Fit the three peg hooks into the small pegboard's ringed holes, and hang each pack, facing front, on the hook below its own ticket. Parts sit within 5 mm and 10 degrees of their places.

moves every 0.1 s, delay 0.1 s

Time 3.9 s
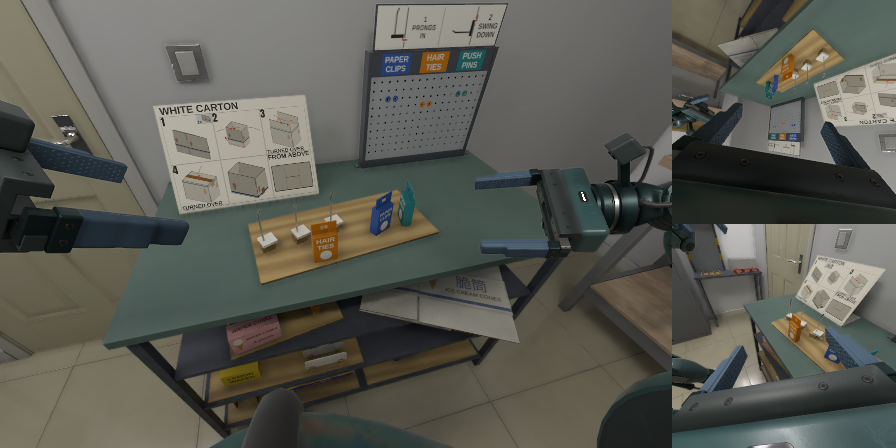C540 R554565334408527529522473594110e613595258 L456542307543566562424489564110e372548260 E490540

hold
L501500500
L503501498499502499500
L507501496498504498500
L512501493496506496500e499498499
L517502490494508494500e500496499
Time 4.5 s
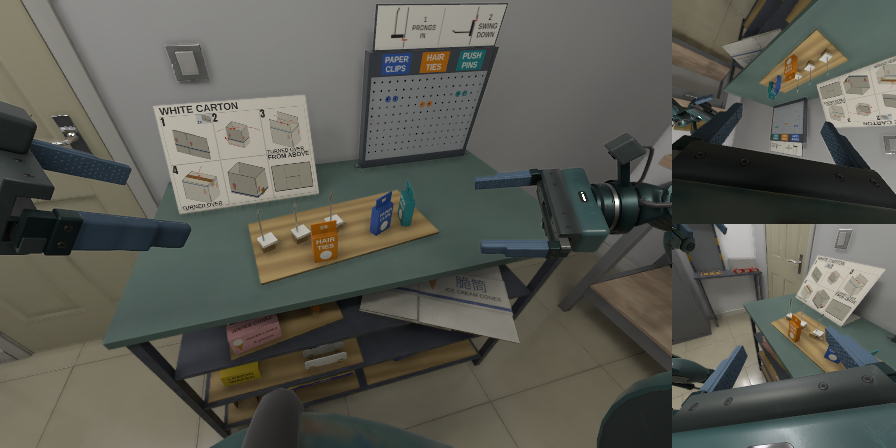C540 R554565334408527529522473594110e613595258 L458542306546566560426491567110e373549260 E490540

L520501487492510493500e501498502
L524499484491512490500e501500502
L527497481490513488500e500500501
L528493478488513486500e501498502
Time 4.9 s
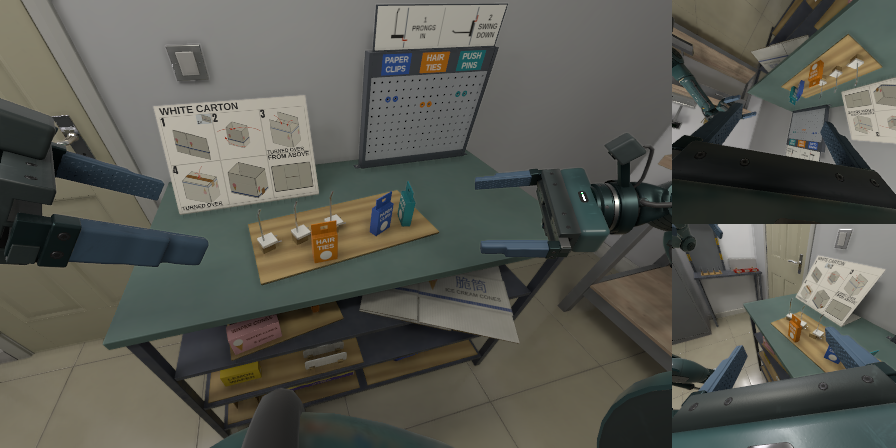C540 R554565334408527529522473594110e613596258 L466542301561566545436507577110e373548261 E490540

L529488476486513483500e501496501
L529482475484513481500e501496502
L527475477482512478500e502498503
L524468481480511476500e500498502
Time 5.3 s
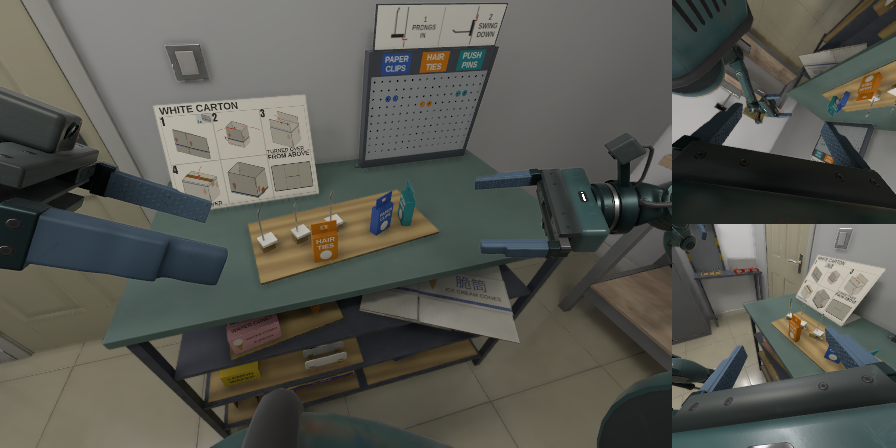C540 R554565334408527529522473594110e613595258 L479537291582554518458537583110e373546262 E490540

L520463487479508475500e500498502
L516457495478504473500e501498502
L512454504476501473500e501498503
L507454516473498473500e501496503
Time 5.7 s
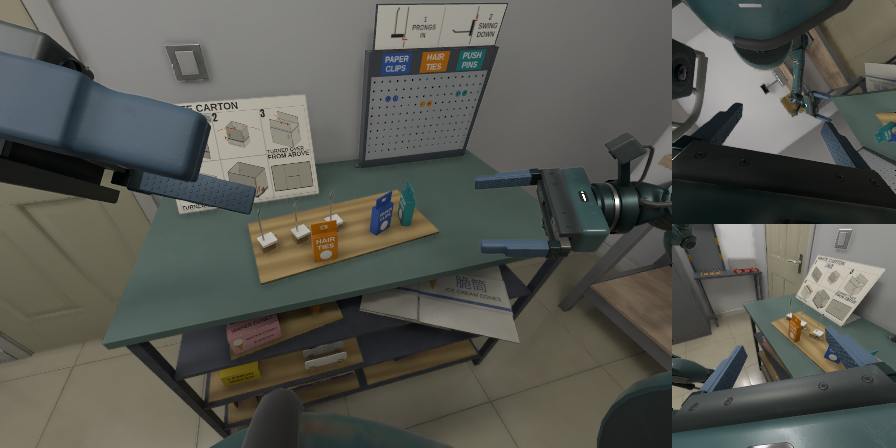C540 R554565334408527529522473594110e613595258 L488521285598521495488572568110e373545263 E490540

L501457529471495473500e501497503
L496463541470491475500e501497503
L491472552469487478500e501498503
Re500499499 L487483560468484480500e501497502
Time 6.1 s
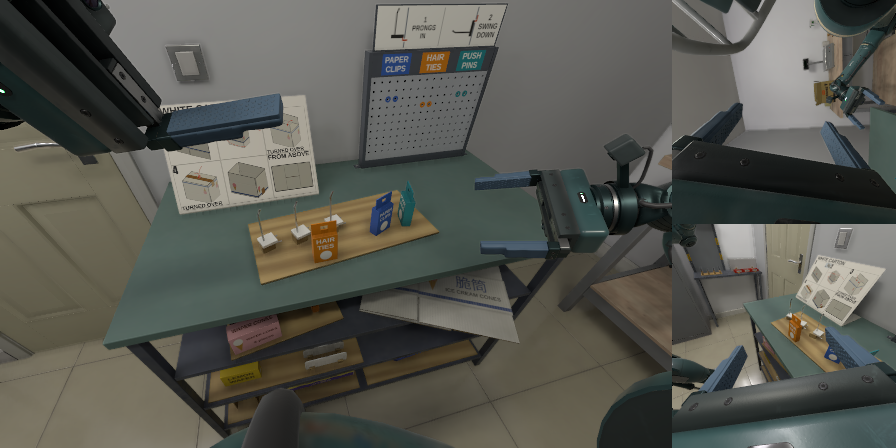C540 R554565334408527529522473594110e613596258 L489503297598481503517593533110e374544264 E490540

Re501500500 L484497565467483484500e501497502
L481511566466482487500
L479524564465481490500e501495501
Re501500500 L478536560465481494500e501495501
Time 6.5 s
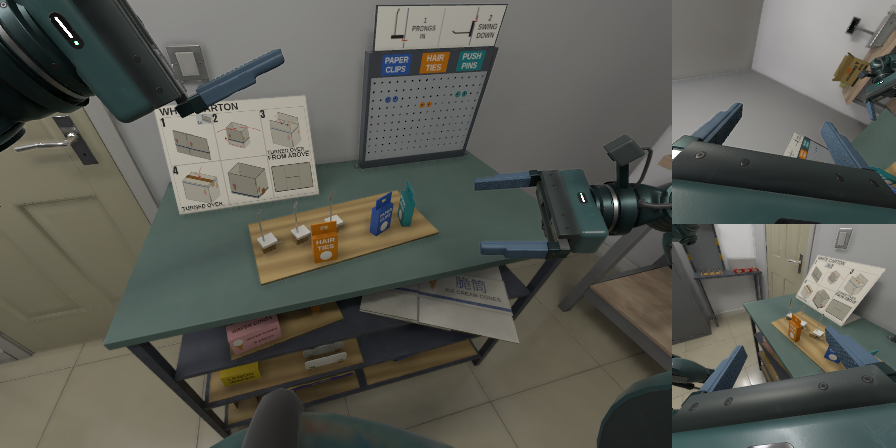C540 R554566334408527529522473594110e613595258 L483501325586469541537592492110e375543265 E490540

L477547553465482497500e502495502
L477554544466483499500e502495502
L478557532467485501500e502495502
L480559522468487503500e500497501
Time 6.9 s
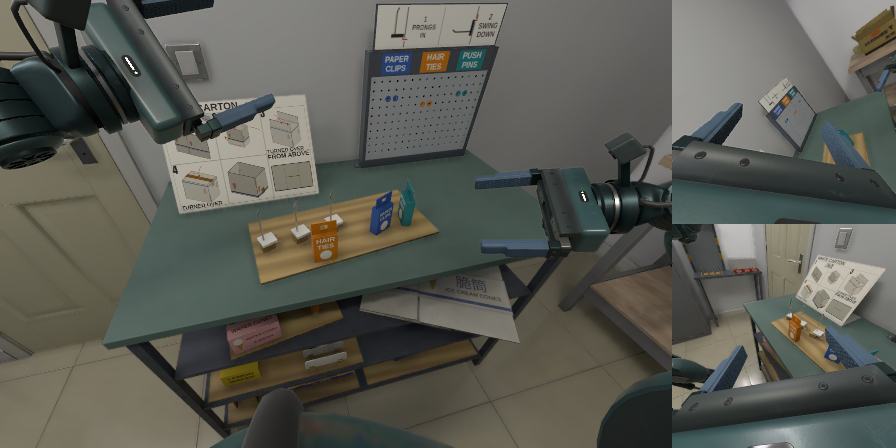C540 R554565334408527529522473594110e613595258 L473520348569495573549577459110e375540266 E490540

L481558513470489504500e501498502
L483555506472491504500e502496502
L485549500475493504500
L487544495477494505500
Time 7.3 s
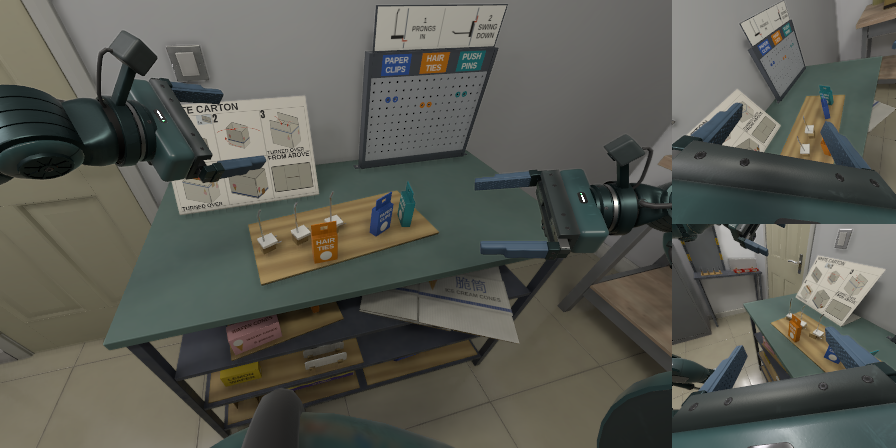C540 R554565334408528529522473594110e613595258 L464546354555533577555555437110e376539267 E490540

L488536492480495504500
L491530491484497503500
L493524491487498503500
L495518493490498502500
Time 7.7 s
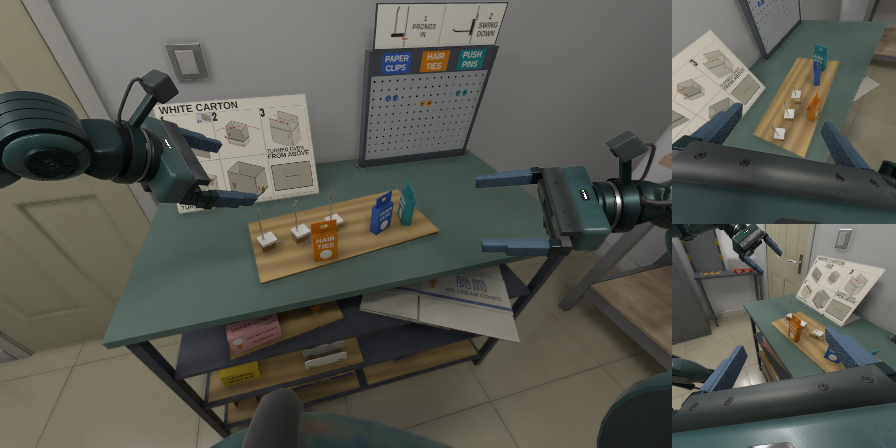C540 R554564334408527529522473594110e613595258 L459562351547558567557538427110e376538267 E490540

L496511495493499501500
L498506497496500501500
hold
hold
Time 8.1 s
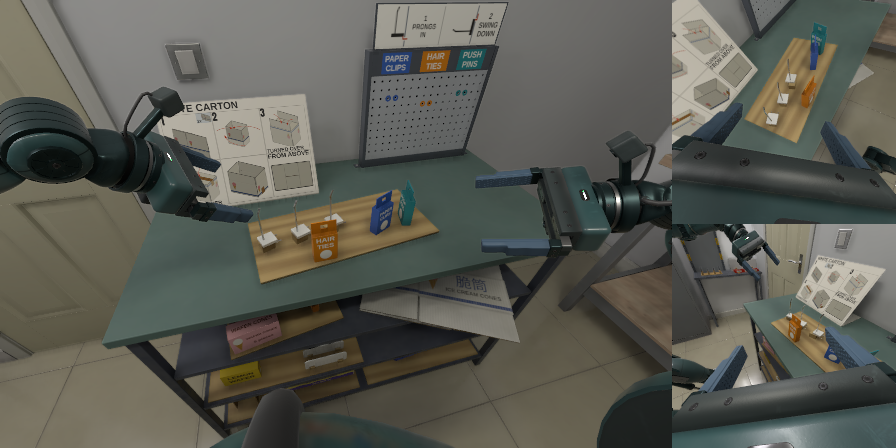C540 R554565334408527529522473594110e613595258 L458567349545566560557531424110e376538267 E490540

L499504505496499502460
L497509511492499504460e509493514
L496513516488499506460e514490520
L495514518486498507460
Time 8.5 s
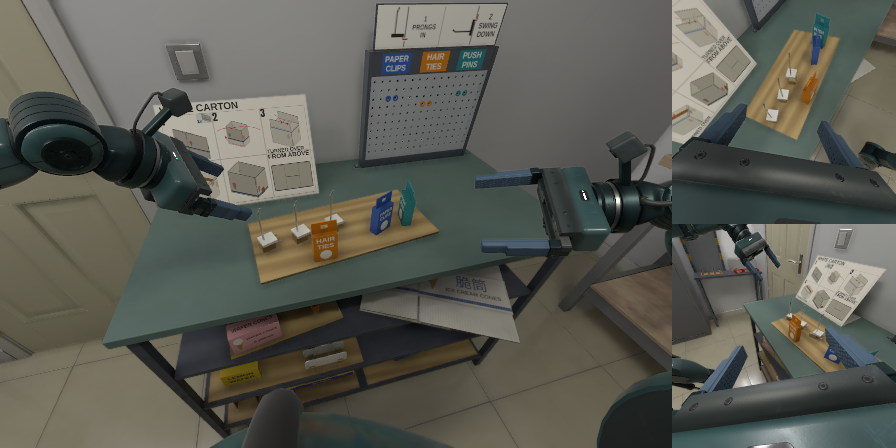C540 R554565334408527529522473594110e613595258 L457570351542571557557528423095e378537270 E490540

L495516519484498508460
L495516519484498508460
L495516519484498508460
L495515519485498507467
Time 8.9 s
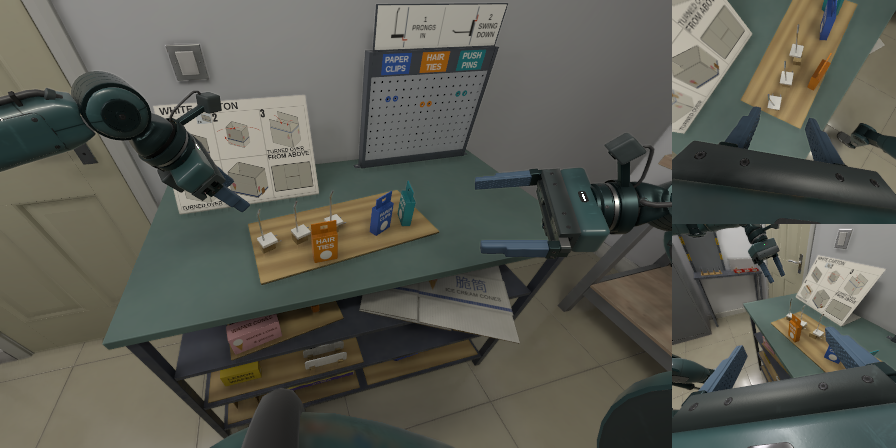C540 R554565334408527529522473594110e613595258 L455577359532586539557516419059e388534282 E490540

L495515518485497507500
L495514516486497507500
L496511513489498506500
L497507510492499504500
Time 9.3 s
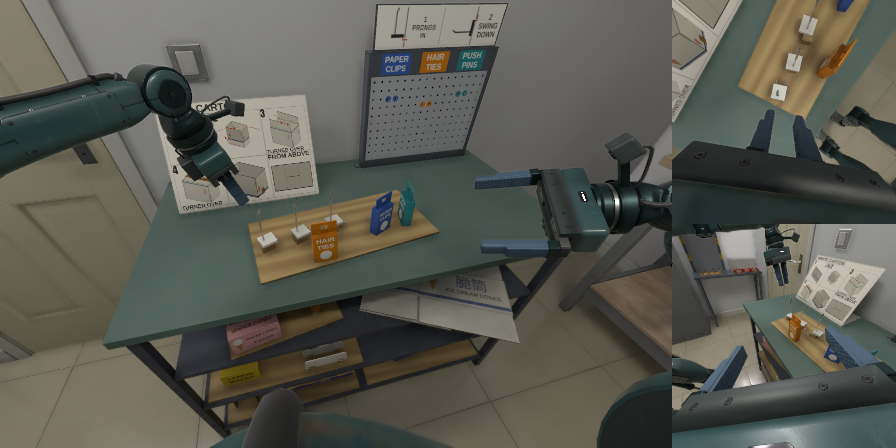C540 R554565334408528529522473594110e613595258 L453583367521596519558503419026e401534293 E490540

L498504506
L499502503
L499501502
hold
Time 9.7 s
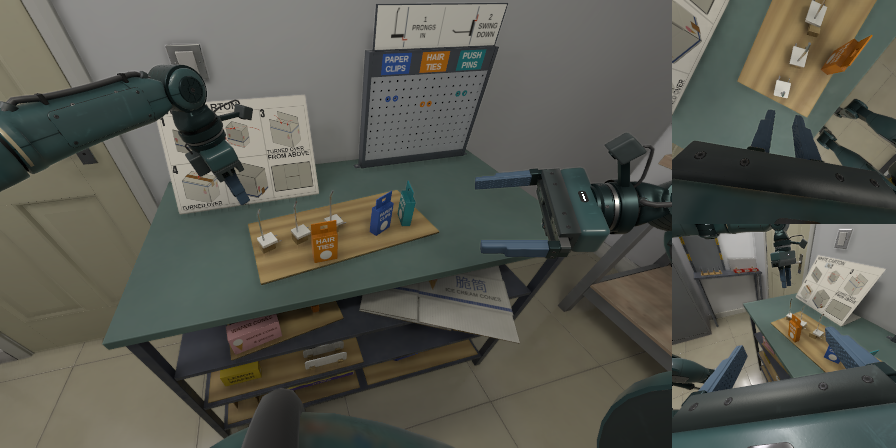C540 R554565334408527529522473594110e613595258 L452585370517598512559500419026e408535296 E490540

hold
hold
hold
L503512503
L507526507
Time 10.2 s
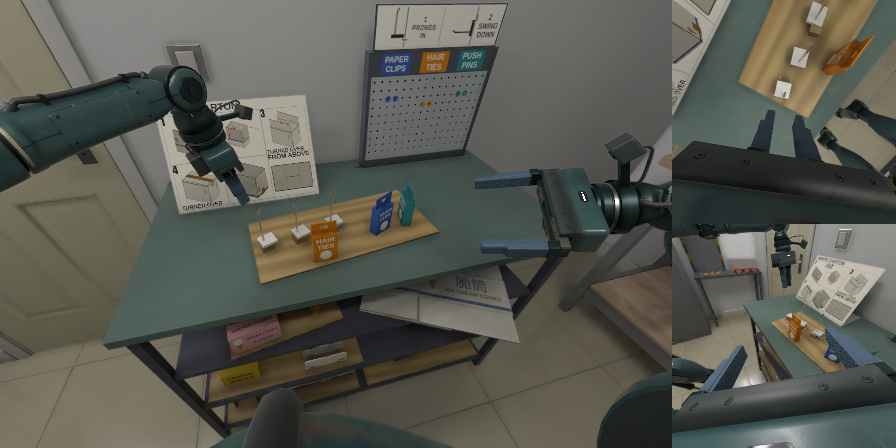C540 R554565334408527529522473594110e613595258 L452585370517598512559500419026e408535296 E490540

L510537510e513515507
L510538510
L508533507
L505525505
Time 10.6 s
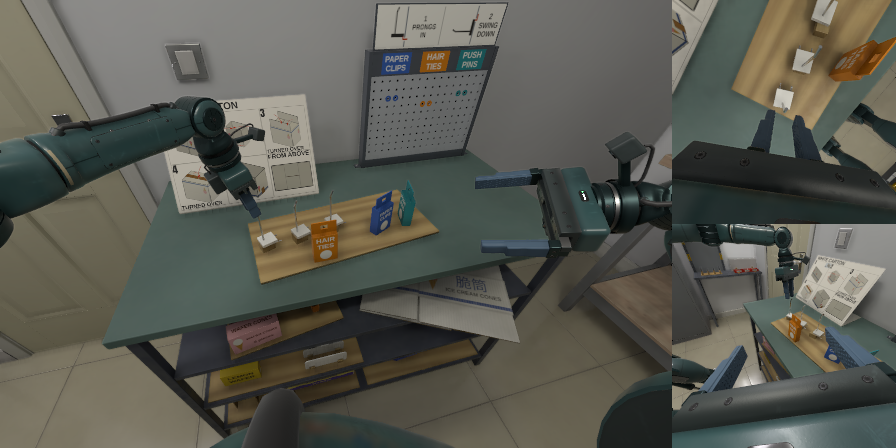C540 R554565334408527529522473594110e613595258 L455599373517598512559500419026e413541299 E490540

L503514503
L502506501
hold
hold
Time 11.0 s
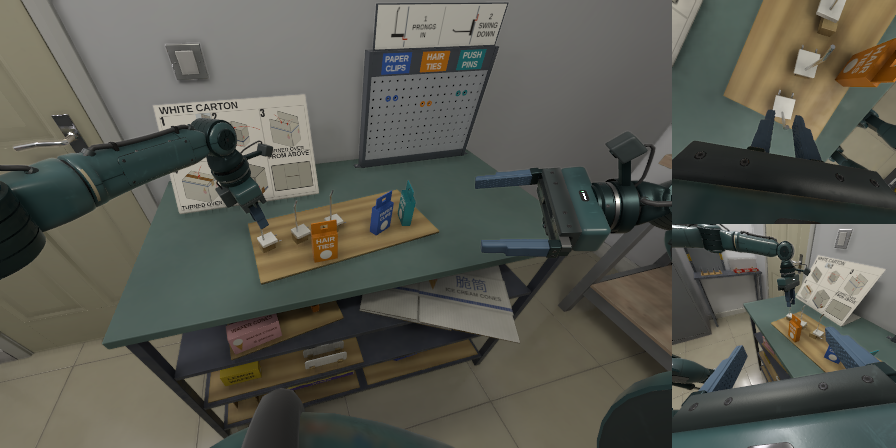C540 R554565334408527529522473594110e613595258 L457606375517598512559500419026e415545300 E490540

hold
L499500500500500500474
hold
L500500500
hold
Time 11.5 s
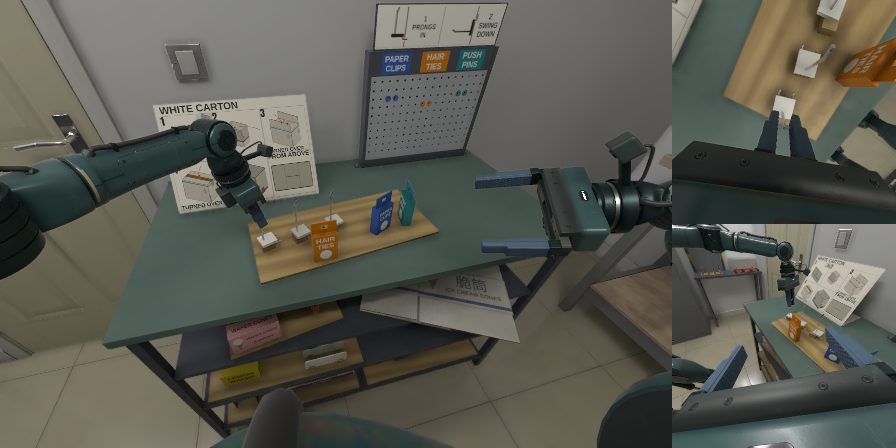C540 R554565334408527529522473594110e613595258 L457606375517598512559500419012e415545300 E490540

hold
hold
L500493500
L500480500
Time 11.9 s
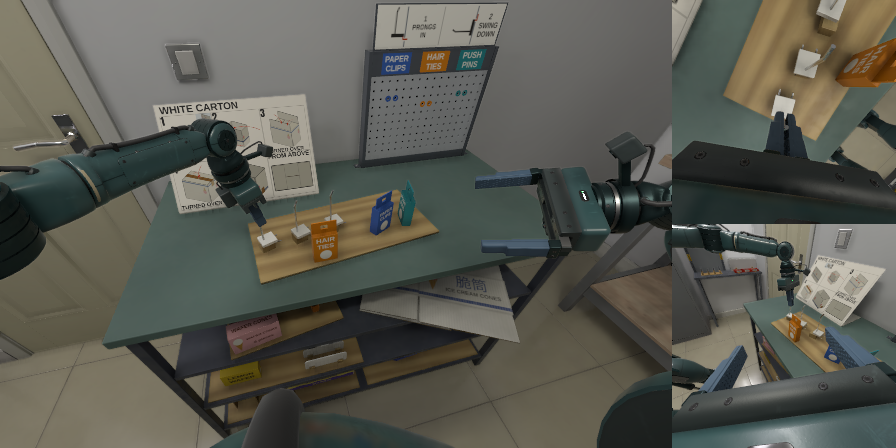C540 R554565334408527529522473594110e613595258 L457606375517598512559500419003e415545300 E490540

L495469499500498500500
L485464496501493500500
L475464494502488500500e475477486
L467468492503484500500
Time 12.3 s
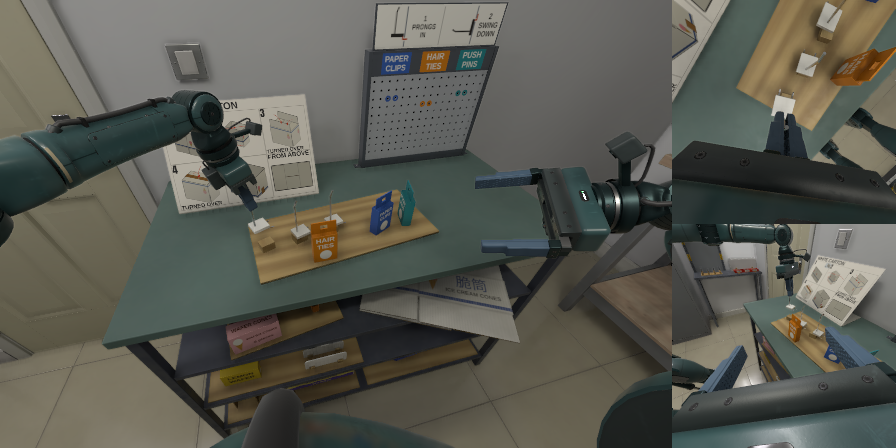C540 R554565334408527529522473594110e613595258 L453593374516598515565501424003e412539299 E490540

L463471491503483499500
L461472491504482499500
L461472492504482499500
L461472492503482500500
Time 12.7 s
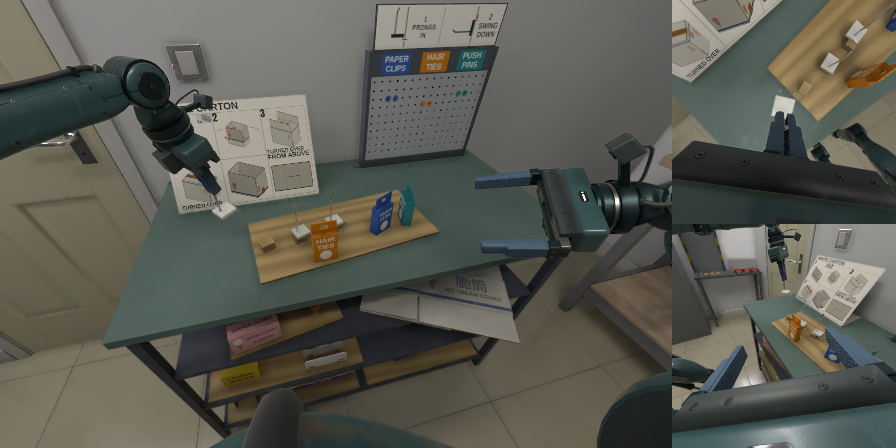C540 R554565334408527529522473594110e613595258 L436580370512596524582504444003e399532291 E490540

L461471491503481500500e480485479
L461471491504482500500e482484479
L461472491504482499500
L461473491503482499500
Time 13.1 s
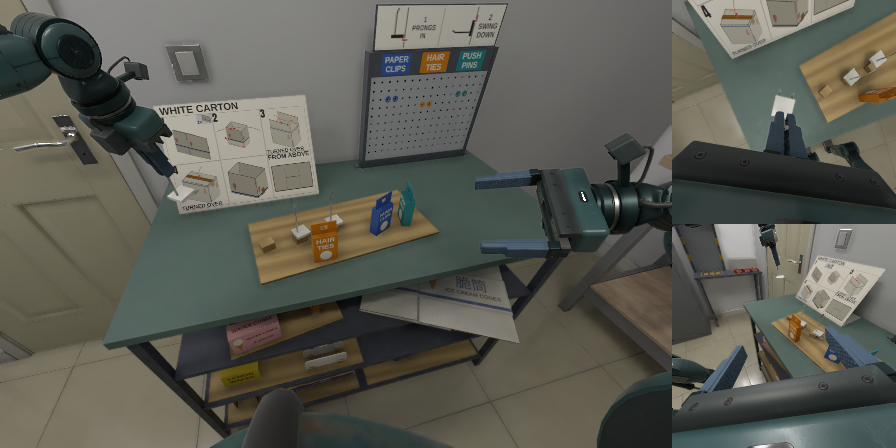C540 R554565334408527529522473594110e613595258 L419567367504595532595506469003e389526281 E490540

L462472491503482500500
L463473491503483500500
L468476492503485500500
L475482495502489500500
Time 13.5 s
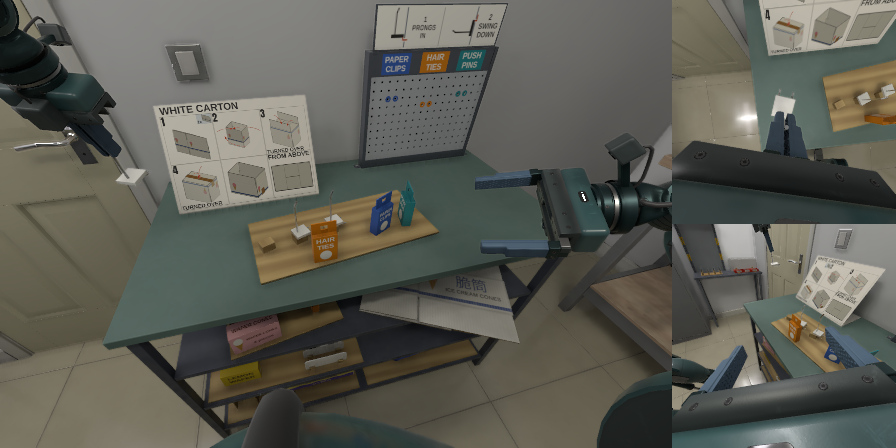C540 R554565334408527529522473594110e613595258 L403555363496593537600506495003e384523274 E490540

L485490497501493500500
L494496499501497500500
hold
hold
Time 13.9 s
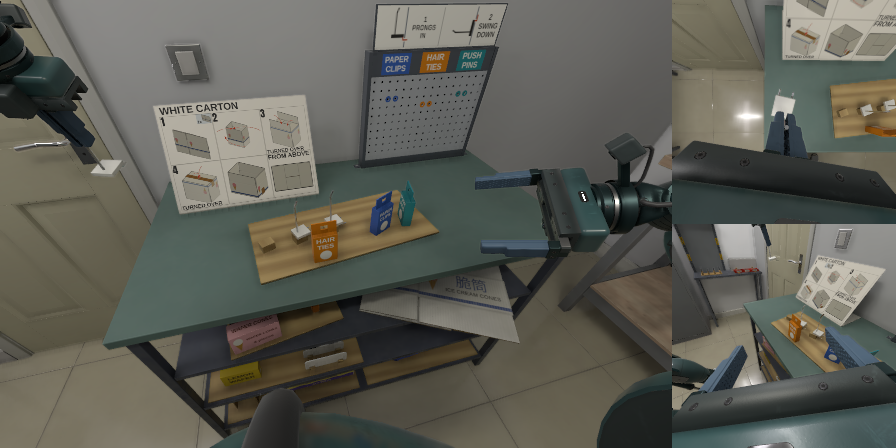C540 R554565334408527529522473594110e613595258 L397552362493592538600506504003e382521271 E490540

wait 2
B501498499
B503495497
L501500500 B505491495
B506489494
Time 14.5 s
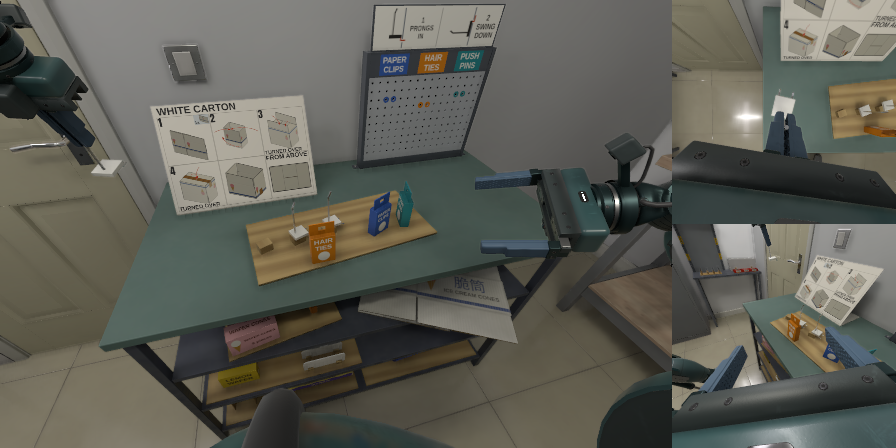C540 R554565334408528529522473594110e613595258 L397552362493592538600506504003e382521270 E490540

B507486493
B508484492
B509481491
B510479489
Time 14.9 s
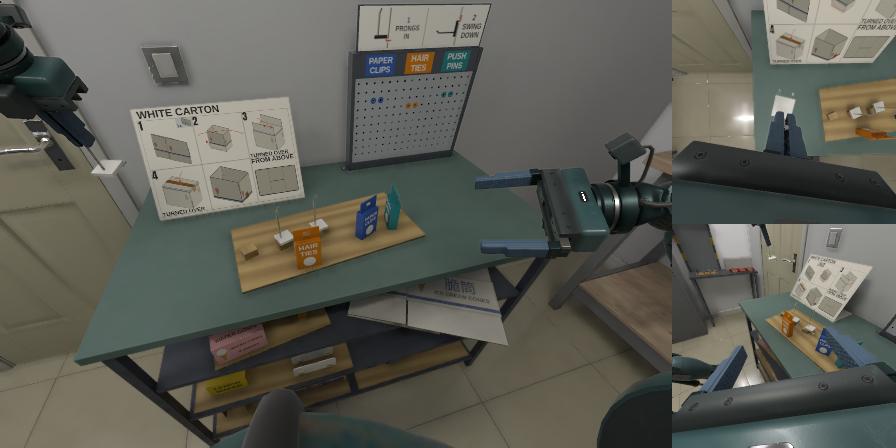C540 R554565334408528529522473594110e612595258 L397552361493592538600506504003e381521270 E490540

B512477488
B513475487
B514472485
B515470484
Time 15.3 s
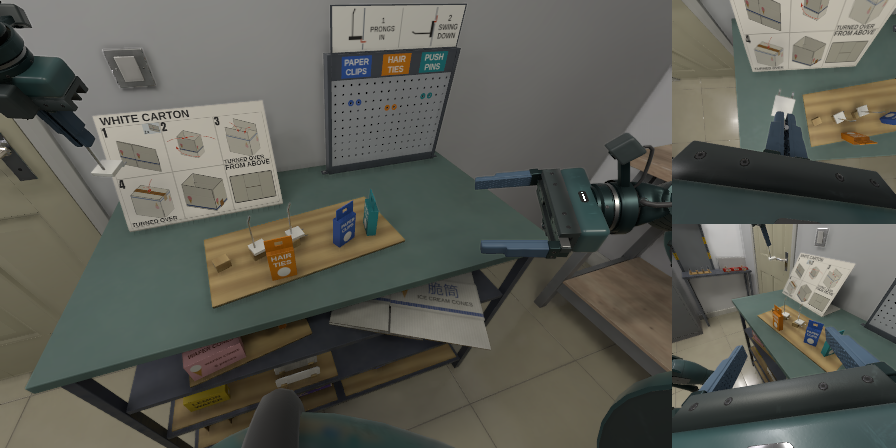C540 R555565334408528529522473594110e612595258 L397552361493592538600506504003e381521269 E490540

B516469484
B516467483
B517465482
B518464481
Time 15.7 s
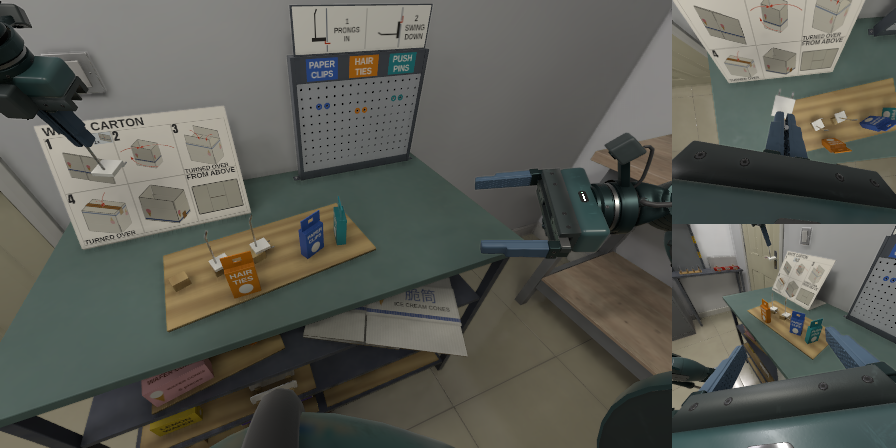C540 R555565334408528529522473594110e611595258 L397552361493592538600506504003e380521269 E490540

B518463481
B519463481
B519461480
B520461479
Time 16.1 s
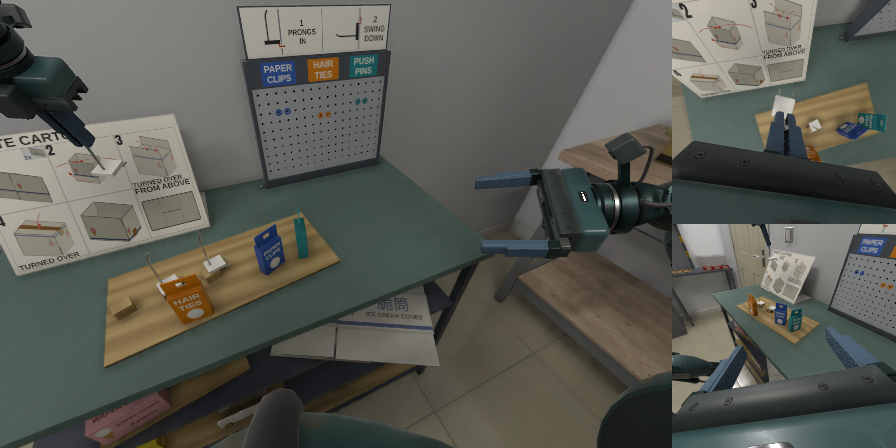C540 R554565334408527529522473594110e611595258 L397552362493592538600506504003e380521269 E490540

B520460479
B520460479
B519460479
B519461480
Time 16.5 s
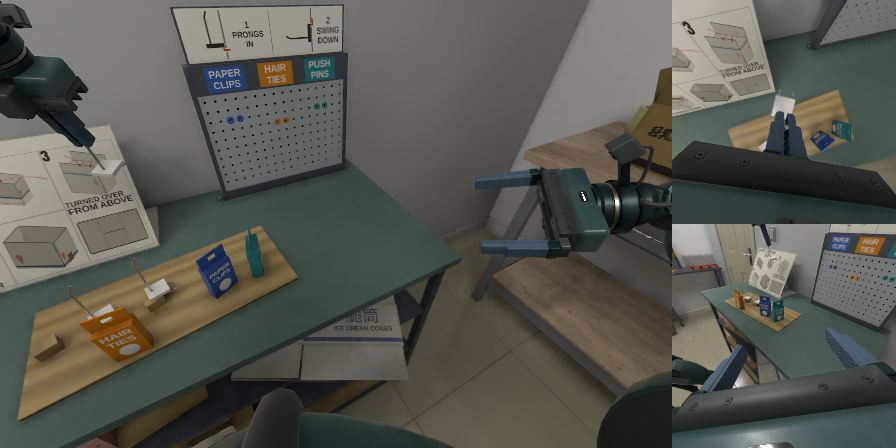C540 R554565334408527529522473594110e611595257 L397552361493592538600506504003e380521268 E490540

B520460480
B519461480
B519463480
B518464481
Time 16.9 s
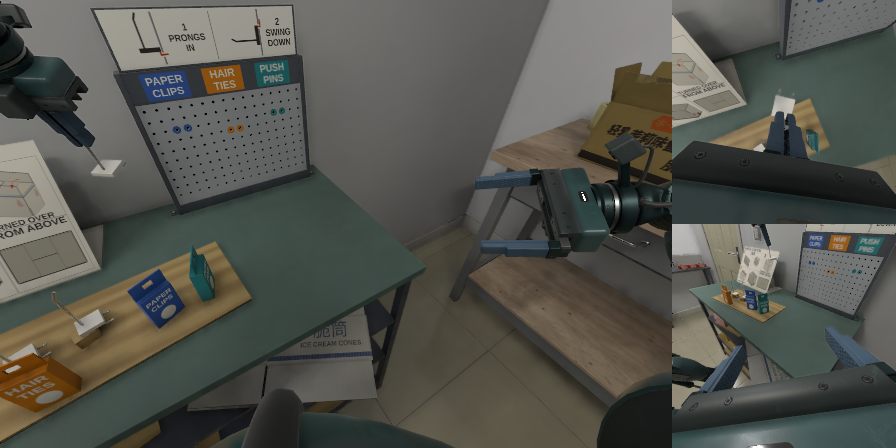C540 R554565334408527529522473594110e611595257 L397552361493592538600506504003e380521268 E490540

B518465482
B517465482
B516467483
B515469484
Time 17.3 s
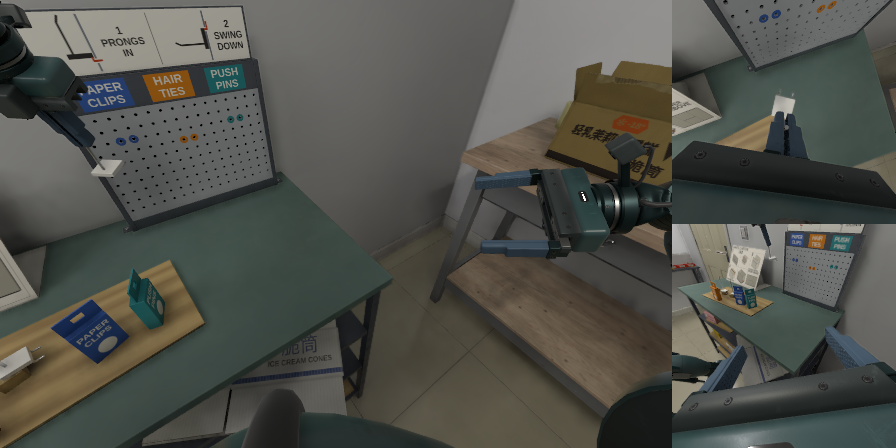C540 R554565334408527529522473594110e611595257 L397552361493592538600506504003e380521269 E490540

B515470484
B514472485
B513475487
B512477488
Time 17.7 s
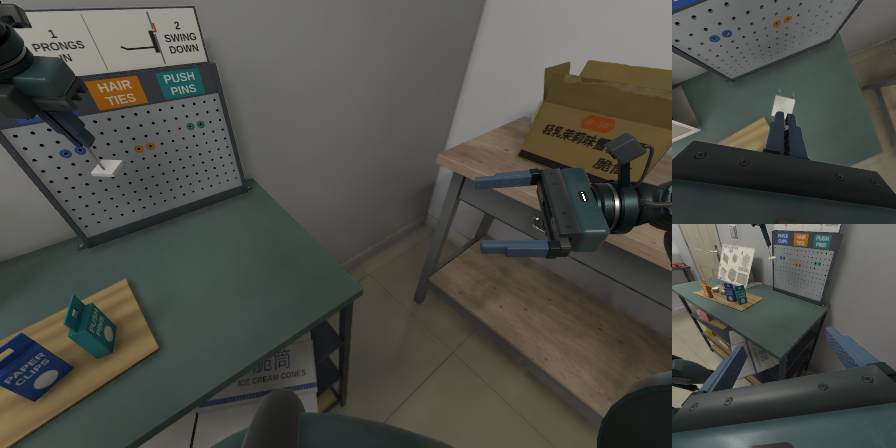C540 R554565334408527529522473594110e611595257 L397552361493592538600506504003e380521269 E490540

B511479489
B509481490
B508484492
B507487493
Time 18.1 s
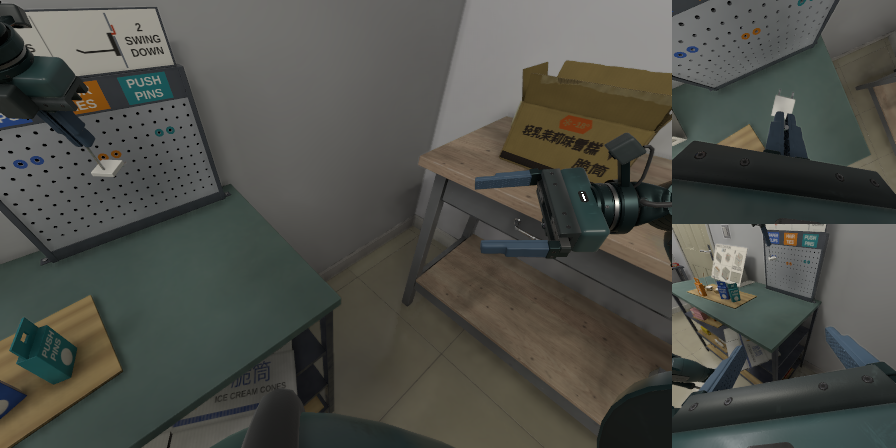C540 R554565334408527529522473594110e612595258 L397552361493592538600506504003e381521270 E490540

B506490494
B504492496
B502495498
B501497499
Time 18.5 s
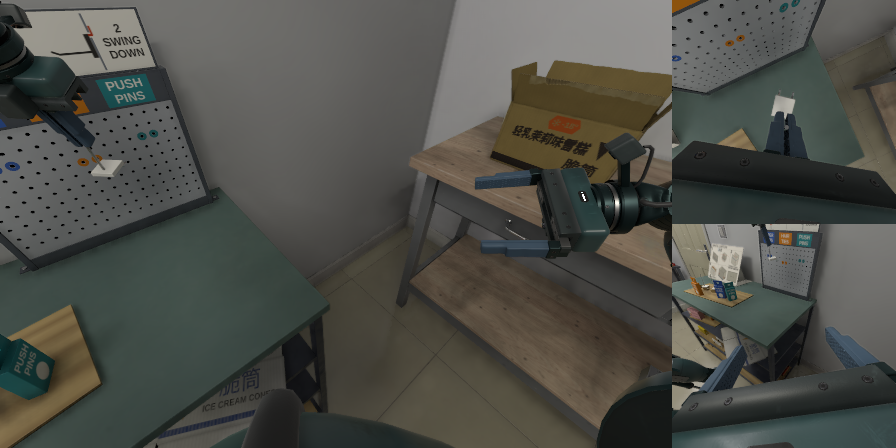C540 R554565334408527529522473594110e613595258 L397552361493592538600506504003e382521270 E490540

hold
hold
hold
hold
E511496
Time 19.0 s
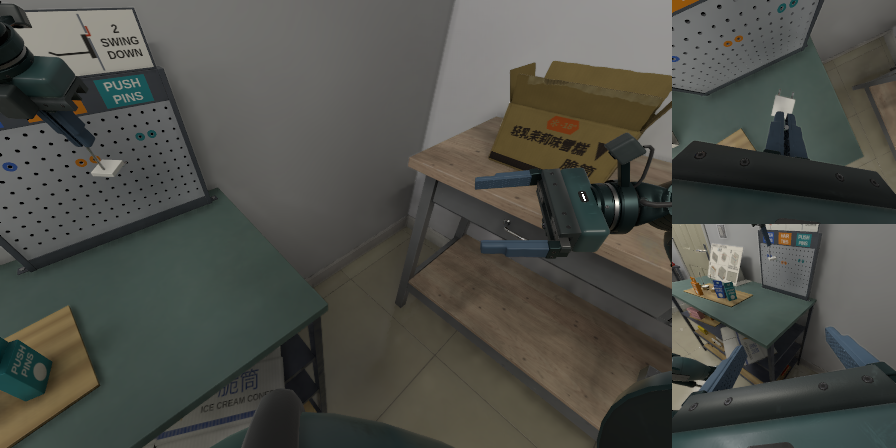C540 R554565334408527529522473594110e613595258 L397552361493592538600506504003e382521271 E490540

E536486
E570472
E601460
E622452
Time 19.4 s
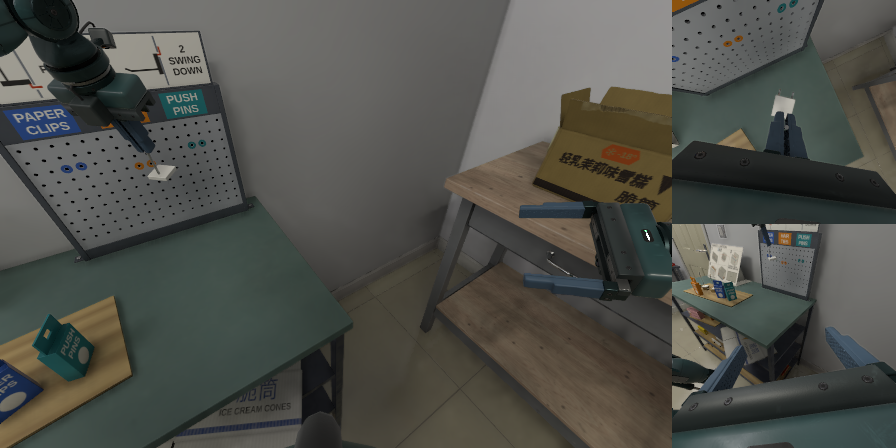C536 R572566322415527545538473588110e616596237 L422553377500592539599506486003e391523291 E500536

E629450
E619453
E594463
E559477
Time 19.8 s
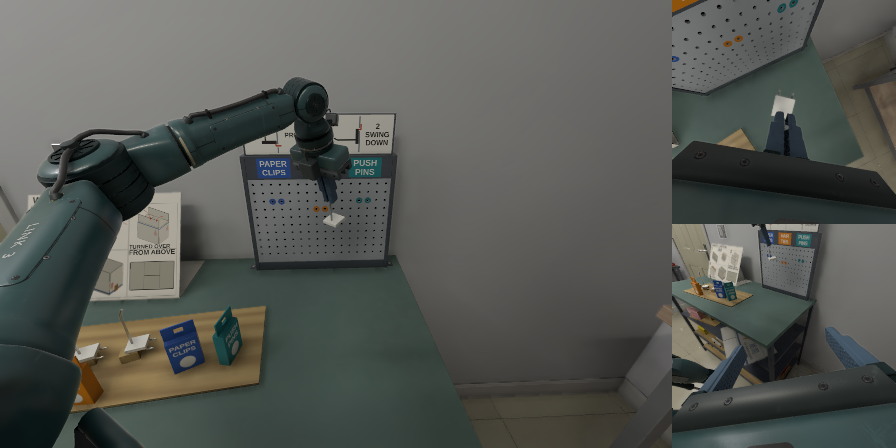C524 R608570273450527582578473557110e602600177 L507557396519592534578506438003e436527337 E531524

hold
hold
hold
hold
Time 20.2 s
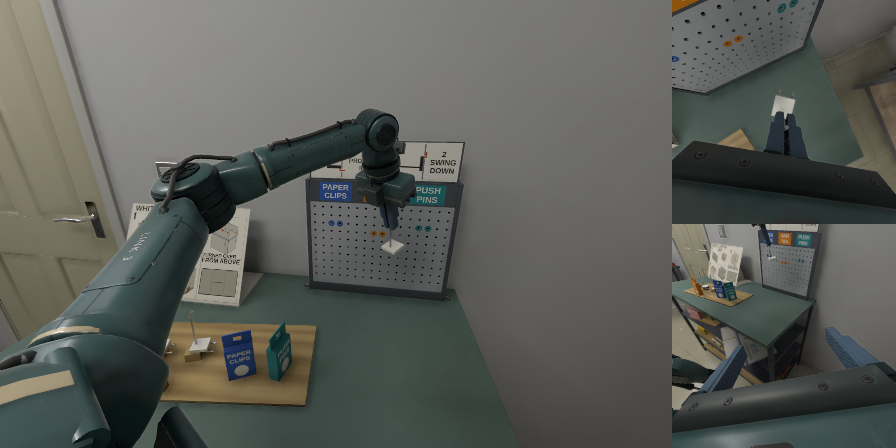C521 R613571256462527589585473545110e593601163 L531558393524592530568506427003e452528346 E539521

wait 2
L492501506501495499500
L483502513501490498500
L475503518501487497500
L470503521501484497500
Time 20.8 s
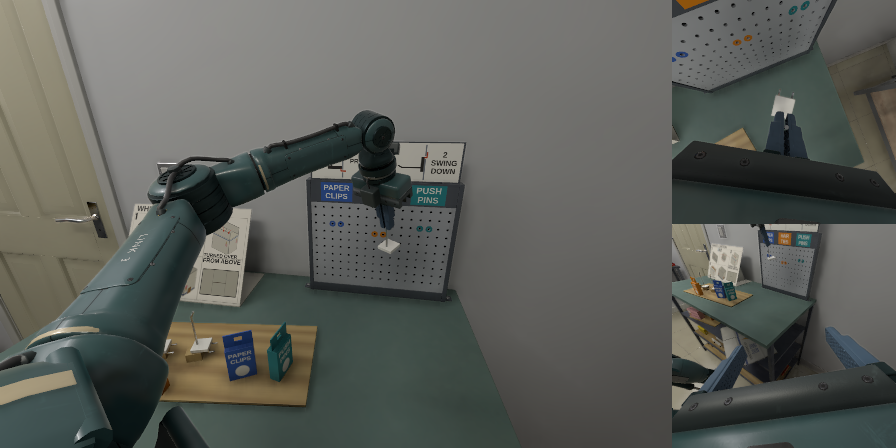C521 R613571256463527589585473544110e593601162 L528558396523592533573506432003e450528346 E539521

L468503523502483497500
L468504524502482497500
L468504523502482497500e486500497
L468504523502482497500e487501497
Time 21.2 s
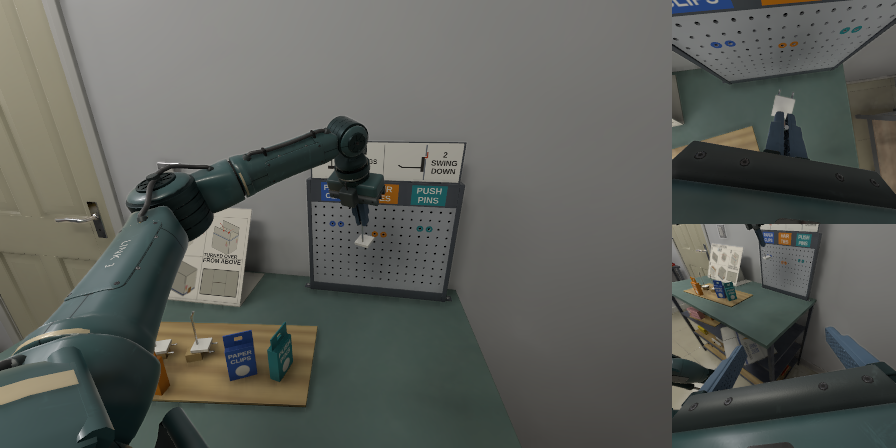C521 R613571256463527589585473544110e593601162 L514560406518590540588503453003e443531345 E539521

L468503523502482497500e489503498
L469504524502483498500
L478503527501488499500
L489502530500492499500
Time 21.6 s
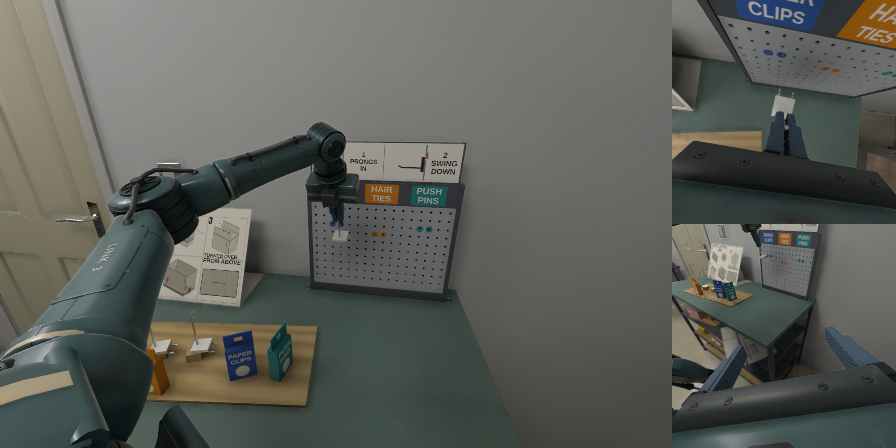C521 R613571256463527589585473544110e593601162 L500562416510588547598501478003e438532344 E539521

L499501527
L503500521
L503500513
L501499506
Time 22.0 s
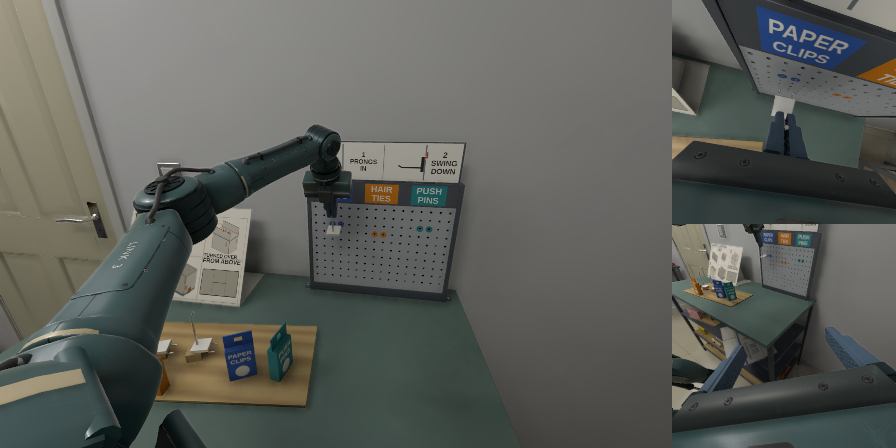C521 R613572256463527589585473544110e593601162 L497562427507588547599500485003e446532346 E539521

hold
L501500500
L501500500
hold
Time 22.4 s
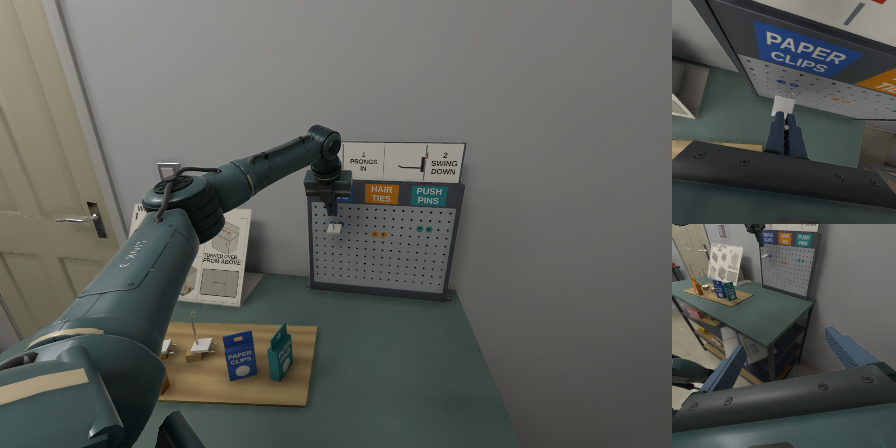C521 R613572256463527589585473544110e593601162 L498562429507588548599500485003e448532346 E539521

hold
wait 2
L500500503500500501500
L500501506
L500501505
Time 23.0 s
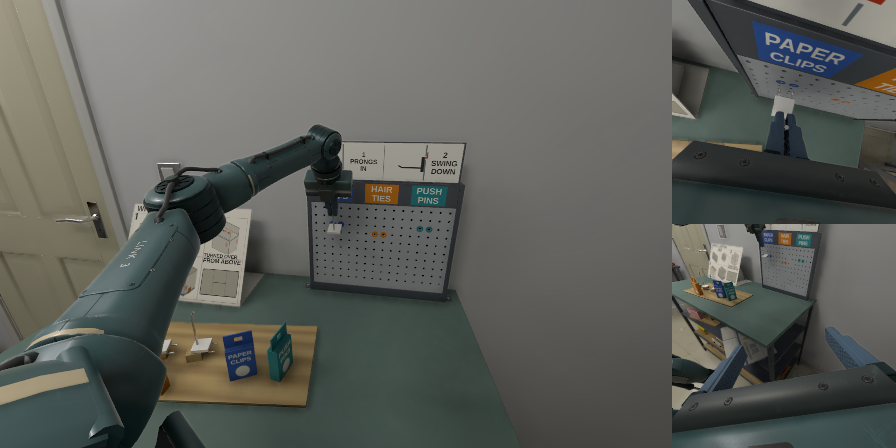C521 R613571256463527589585473544110e593601162 L498562430507588548599500485003e448532346 E539521

L500500503
L500500504501500500500
L501500505
L501500505
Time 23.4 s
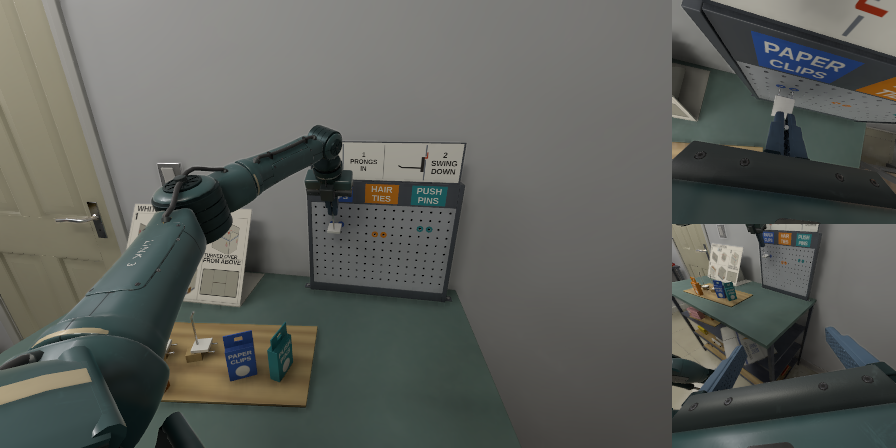C521 R613571256463527589585473544110e593601162 L498562431507588548599501485003e450532347 E539521

L501499505
L501498506
L501498505
L501499503
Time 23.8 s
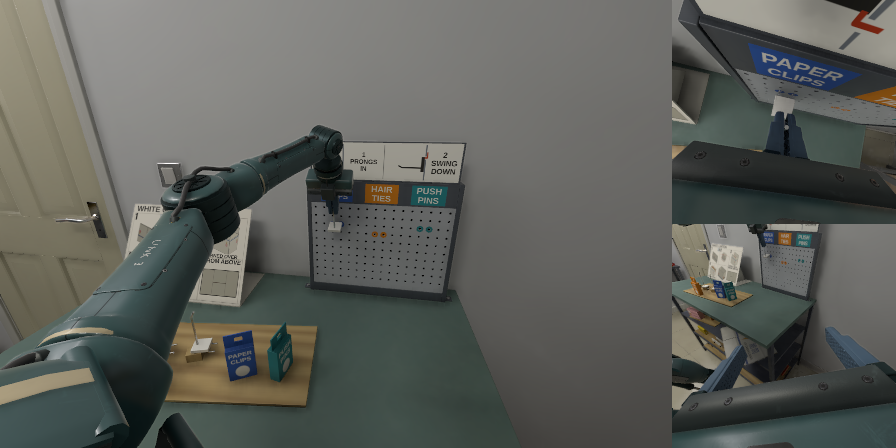C521 R613571256463527589585473544110e593601162 L498562434507587548599501485003e454532347 E539521

hold
L500500500
hold
hold
L500501500503500500500
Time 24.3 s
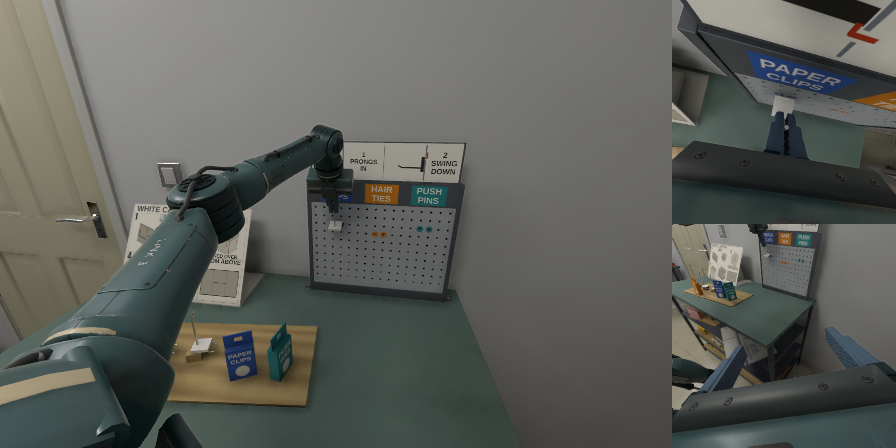C521 R613572256463527589585473544110e593601162 L498562435507587548599501485003e455532347 E539521

L499502499507500499500
L498504497511500498500
L498506496514500498500
L499508495516500497500e466507494
